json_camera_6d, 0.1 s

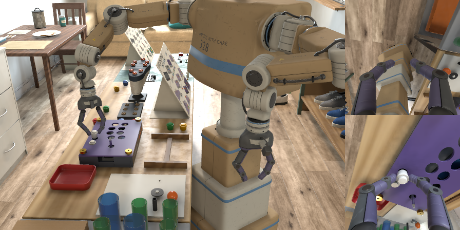R -313 64 1435, 8 95 29, 89 -20 42, 23, tips 0 -20 146, 0 19 147. L 225 169 1008, 2 91 42, -98 9 -15, 32, tips 0 24 146, 0 -24 147. Base. Camera 749, -2 -90 -43
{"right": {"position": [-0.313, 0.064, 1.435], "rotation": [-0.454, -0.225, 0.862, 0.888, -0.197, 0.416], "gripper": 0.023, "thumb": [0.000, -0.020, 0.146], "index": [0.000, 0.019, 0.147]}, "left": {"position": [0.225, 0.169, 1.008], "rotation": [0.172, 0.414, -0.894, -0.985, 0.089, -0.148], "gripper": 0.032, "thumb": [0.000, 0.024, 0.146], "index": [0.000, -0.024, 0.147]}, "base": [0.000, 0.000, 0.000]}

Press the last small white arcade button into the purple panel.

{"right": {"position": [-0.312, 0.070, 1.438], "rotation": [-0.455, -0.224, 0.862, 0.887, -0.196, 0.417], "gripper": 0.008, "thumb": [0.000, -0.012, 0.143], "index": [0.000, 0.007, 0.143]}, "left": {"position": [0.224, 0.169, 1.008], "rotation": [0.172, 0.413, -0.895, -0.985, 0.089, -0.148], "gripper": 0.032, "thumb": [0.000, 0.024, 0.146], "index": [0.000, -0.025, 0.146]}, "base": [0.000, 0.000, 0.000]}
